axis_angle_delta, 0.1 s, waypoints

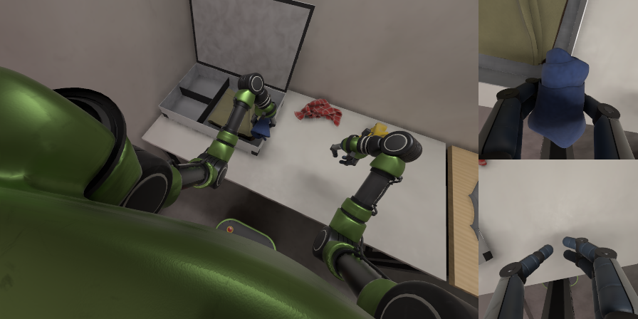R 557 -198 214, 18 0 -98, -17 -98 -3, 14, tips 0 -16 146, 12 15 146, -12 15 146. L 589 152 171, -1 0 -100, 14 -99 0, 22, tips 0 20 146, 12 -19 147, -12 -19 147. Base. Head 26 64. Camera 90 27 867, 39 19 -90, 44 -90 0

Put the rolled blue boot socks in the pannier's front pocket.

right position: 0.0 0.0 -0.1; rotation: 0.19 0.98 -0.06 0.9; gripper: 1.4; thumb: 0.0 0.0 0.0; index: 0.0 0.0 0.0; middle: 0.0 0.0 0.0
left position: 0.0 0.0 0.0; gripper: 1.9; thumb: 0.0 -0.1 0.0; index: 0.0 0.2 -0.1; middle: 0.0 0.1 0.0
base: 0.0 0.4 0.0
